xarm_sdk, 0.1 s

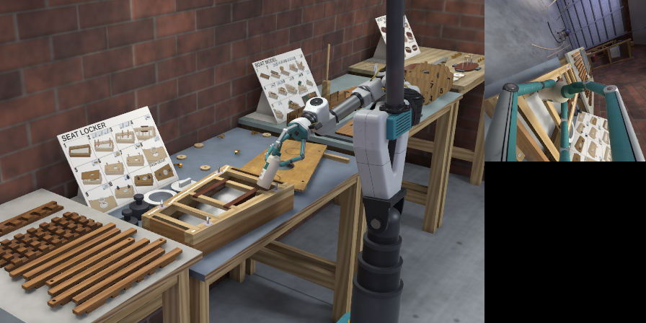R 377 62 197, 1 94 -34, 79 20 58, 40, tips 0 -31 199, 15 9 197, -28 14 199. Base. Camera -669 1716 971, 54 -76 -37, -81 -58 1
arm.set_servo_cartesian([377.3, 62.2, 196.7, 120.2, -48.1, 156.0])
arm.set_gripper_position(194)
arm.move_thumb(0.0, -30.6, 198.6)
arm.move_index(15.0, 8.7, 196.6)
arm.move_middle(-28.1, 13.7, 199.3)
base.move(0.0, 0.0, 0.0)

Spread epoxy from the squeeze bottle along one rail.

arm.set_servo_cartesian([377.4, 61.5, 220.0, 120.1, -48.1, 156.0])
arm.set_gripper_position(121)
arm.move_thumb(-0.5, -20.9, 196.8)
arm.move_index(14.6, 8.3, 196.4)
arm.move_middle(-17.4, 2.7, 195.7)
base.move(0.0, 0.2, 0.0)
